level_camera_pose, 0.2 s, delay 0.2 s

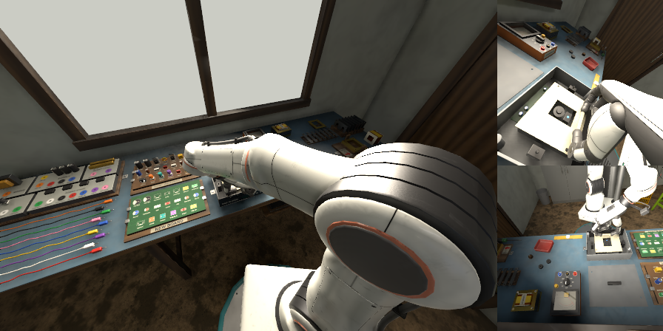R -26 571 417, -4 100 5, 93 2 36, 27, tips 23 33 155, 24 97 155, 10 64 89, -14 61 79, -31 60 72. Base. Head 4 45. Camera 606, 0 71 70, 100 0 0
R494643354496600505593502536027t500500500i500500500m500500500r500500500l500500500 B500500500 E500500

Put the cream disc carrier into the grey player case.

R494643354496600505593502536030t499498500i500502501l501500500
